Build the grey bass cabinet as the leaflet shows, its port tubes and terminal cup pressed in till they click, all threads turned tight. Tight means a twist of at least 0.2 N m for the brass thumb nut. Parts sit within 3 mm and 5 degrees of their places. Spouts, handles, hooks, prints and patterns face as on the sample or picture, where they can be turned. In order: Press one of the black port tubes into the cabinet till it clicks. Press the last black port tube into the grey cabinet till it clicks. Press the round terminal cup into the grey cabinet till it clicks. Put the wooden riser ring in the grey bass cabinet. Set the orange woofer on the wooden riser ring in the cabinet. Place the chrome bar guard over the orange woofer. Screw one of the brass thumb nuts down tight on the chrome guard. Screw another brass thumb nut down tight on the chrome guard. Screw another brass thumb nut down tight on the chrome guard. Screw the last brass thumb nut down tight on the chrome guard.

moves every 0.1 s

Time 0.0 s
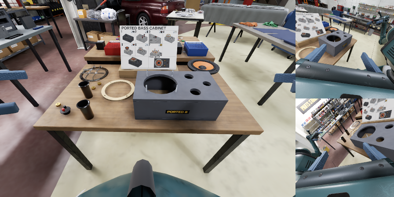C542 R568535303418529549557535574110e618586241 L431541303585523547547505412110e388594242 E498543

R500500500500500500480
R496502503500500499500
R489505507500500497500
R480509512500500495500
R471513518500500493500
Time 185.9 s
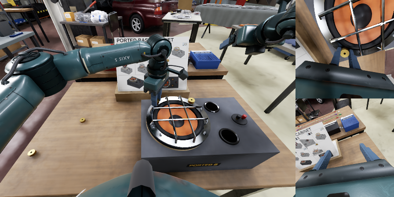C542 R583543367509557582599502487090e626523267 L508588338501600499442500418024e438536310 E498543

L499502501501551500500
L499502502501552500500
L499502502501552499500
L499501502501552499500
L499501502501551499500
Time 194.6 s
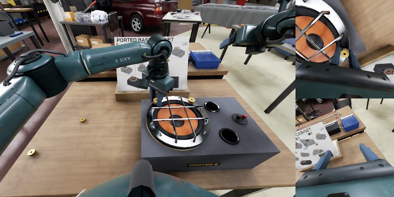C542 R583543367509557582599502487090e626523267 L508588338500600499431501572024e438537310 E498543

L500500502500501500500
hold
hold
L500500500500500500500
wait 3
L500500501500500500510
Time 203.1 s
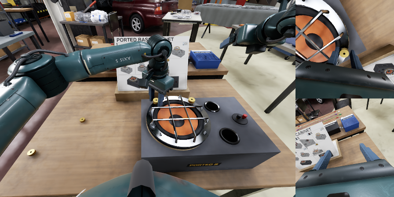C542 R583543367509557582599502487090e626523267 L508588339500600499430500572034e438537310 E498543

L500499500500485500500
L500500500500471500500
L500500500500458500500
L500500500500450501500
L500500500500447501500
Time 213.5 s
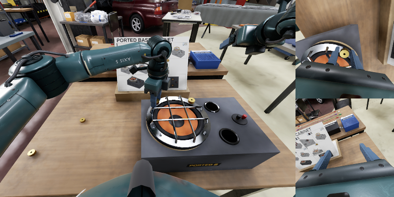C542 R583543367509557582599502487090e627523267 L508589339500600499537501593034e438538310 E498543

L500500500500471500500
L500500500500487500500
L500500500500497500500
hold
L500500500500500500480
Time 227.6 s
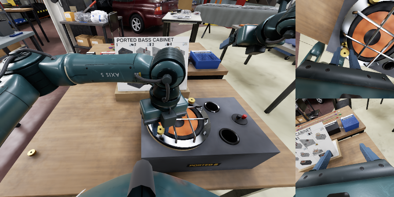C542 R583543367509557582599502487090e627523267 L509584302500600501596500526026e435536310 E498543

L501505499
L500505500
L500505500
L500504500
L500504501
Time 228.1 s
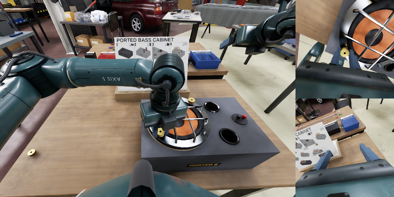C542 R583543367509557582599502487090e627523267 L510586302500600500597500526026e435537310 E498543

L500504501
hold
hold
hold
L500500500
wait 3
L500501500500512500504
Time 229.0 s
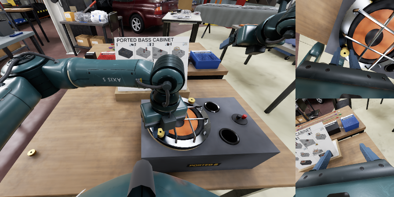C542 R583543367509557582599502487090e627523267 L510587302500600500597500524025e435537310 E498543

L500501500500527500500
L499502500500539500500
L499502500500546500500
L500502500500550500500
L500502500500552500500
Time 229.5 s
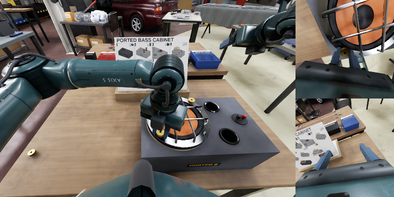C542 R583543367509557582599502487090e627523267 L510587302500600500585500447026e435538310 E498543

L500502500500552500500
L500502500500552500500
L500501500500551500500
L500501500500551500500
L500501500500551500500
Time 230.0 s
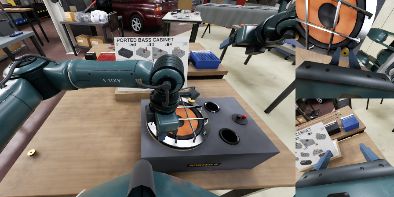C542 R583543367509557582599502487090e627523267 L510587302500600500504500400026e435539310 E498543

L500501500500551500500
L500501500500551500500
L500501500500551500500
L500501500500551500500
L500501500500551500500
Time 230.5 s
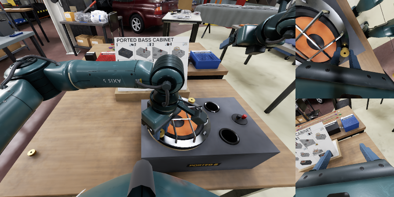C542 R583543367509557582599502487090e627523267 L510587302500600500420500439026e435539310 E498543

L500501500500552500500
L499501500500552500500
L499501500500552500500
L499501500501552500500
L499501500501550500500
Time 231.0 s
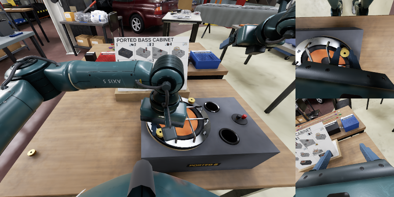C542 R583543367509557582599502487090e626523267 L510587302500600501405500531026e435540310 E498543

L499501500500551500500
L499501500500552500500
L499501500500550501500
L499501500500542501500
L499501500500533500500
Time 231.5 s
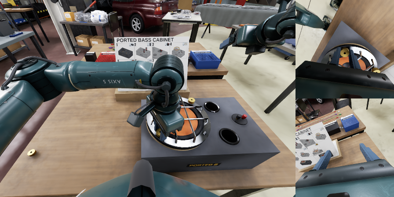C542 R583543367509557582599502487090e626523267 L510587302500600501458500591026e435540310 E498543

L499501500500518500500
hold
hold
L500500500500500500500
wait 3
L500500500500500500510
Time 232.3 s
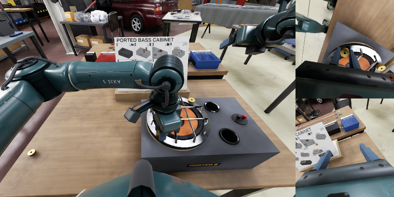C542 R583543367509557582599502487090e626523267 L510587302501600500474500596026e435540310 E498543

L500500500500500500509
hold
hold
L500500500500499500500
L499500500500489500500
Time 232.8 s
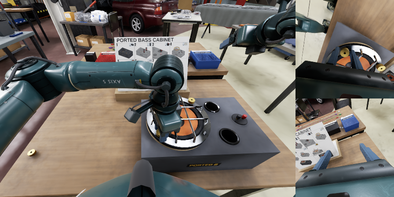C542 R583543367509557582599502487090e626523267 L510587302501600500473500596035e435540310 E498543

L499501500500475501500
L500501500500462500500
L500500500500452500500
L500500500499447500500
L500500500499446500500
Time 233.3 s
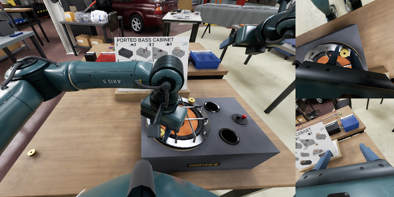C542 R583543367509557582599502487090e627523267 L509587302500600500411500545035e435540310 E498543

L500500500500445500500
L500500500500446500500
L500500500500446499500
L500500500500447499500
L500500500499445500500
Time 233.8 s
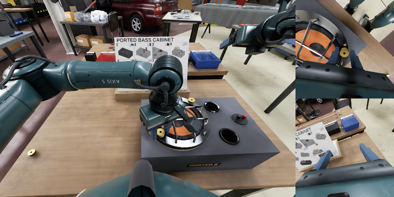C542 R583543367509557582599502487090e627523267 L509587302501600500415501447035e434539310 E498543

L501500500499445500500
L501500500500446500500e500503500
L500500500500447500500
L500500500500447500500
L500500500500446500500
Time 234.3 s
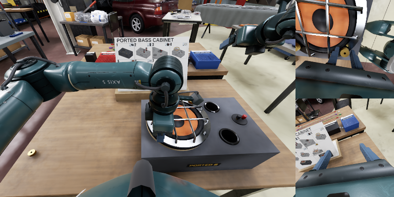C542 R583543367509557582599501487090e627523267 L510588302501600500491501400035e435540310 E498543

L500500500500446499500
L500500500499445499500
L500500500499446500500
L500500500500447500500
L500500500500447500500
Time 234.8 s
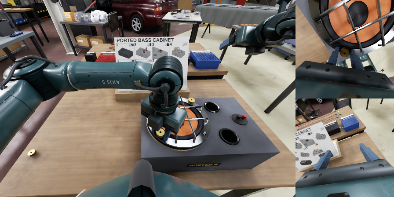C542 R583544367509557582599502487090e626523267 L510588302501600501586500449035e434540310 E498543

L500500501499446500500
L500500501499446500500
L500500500500446500500
L500500499500446500500e501502500
L500500500500447500500
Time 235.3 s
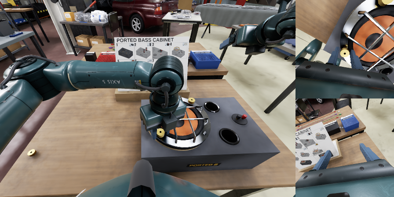C542 R583543367509557582599502487090e627523267 L510587302500600501589499546035e435539310 E498543

L500500500499454500500
L500500500499463500500
L500500500500477500500
L500500500500491500500
hold
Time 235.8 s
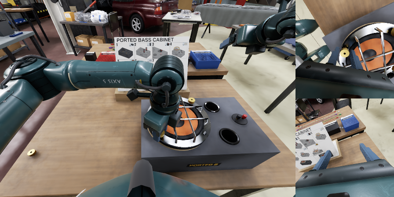C542 R583543367509557582599502487090e626523267 L510587302500600501558499582035e435539310 E498543

L500500500500500500486
hold
hold
L500501500
L500501500500501500500
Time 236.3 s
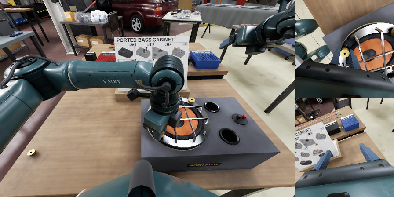C542 R583543367509557582599502487090e627523267 L510587302500600501558499581026e435539310 E498543

L500501500500511500494
L500501500500525500500
L500501500501539500500
L500501500501549500500
L500501500500553500500
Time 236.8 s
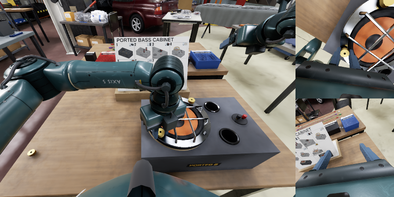C542 R583543367509557582599502487090e626523267 L510587302500600501595499531025e435539310 E498543

L500501500500555500500
L500501500501555500500
L500501500501554500500
L500501500500554500500
L500500500500553500500
